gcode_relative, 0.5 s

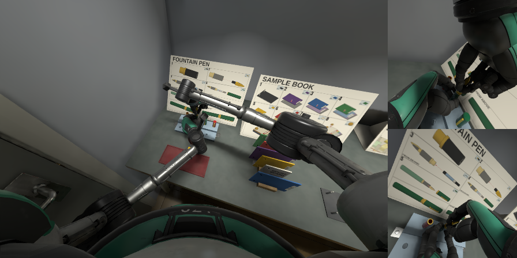R 559 -4 105, -1 -1 -100, 87 -50 0, 0, tips 15 39 124, 24 56 126, 6 50 124, -10 43 56, -22 42 51. L 555 0 61, 77 -39 -50, -46 -89 0, 9, tips 15 -34 124, 24 -58 125, 6 -58 125, -10 -42 57, -22 -42 52. Base. Head 1 50. Camera 99 1 572, 60 1 -80, 2 -100 0

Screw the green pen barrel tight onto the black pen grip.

T1 G91 G1 X-0.4 Y1.1 Z0.6 A-0.3 B0.3 C-32.4 S0.0
T2 G91 G1 X0.0 Y0.0 Z0.0 A0.0 B0.0 C0.0 S0.0
